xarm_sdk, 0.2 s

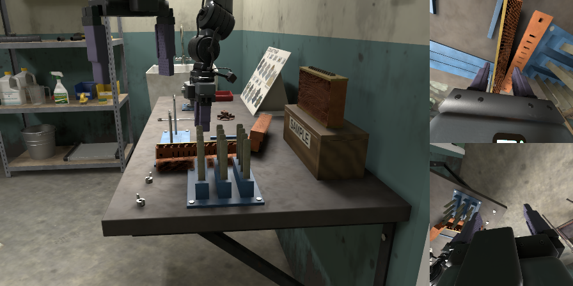R 463 2 315, 0 0 -100, 0 -100 0, 94. L 195 353 107, -1 -6 -100, 89 -46 2, 49. Base. Camera 903 -254 374, -69 64 -33, 68 73 -2
right.set_servo_cartesian([463.2, 1.5, 314.6, 180.0, 0.0, 0.0])
right.set_gripper_position(850)
left.set_servo_cartesian([194.9, 352.6, 107.2, 178.9, 3.3, 62.6])
left.set_gripper_position(443)
base.move(0.0, 0.0, 0.0)

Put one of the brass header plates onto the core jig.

right.set_servo_cartesian([463.1, 1.5, 314.3, 180.0, 0.0, 0.0])
left.set_servo_cartesian([194.0, 352.8, 100.2, 179.0, 3.3, 62.5])
left.set_gripper_position(416)
base.move(0.0, -0.1, 0.0)
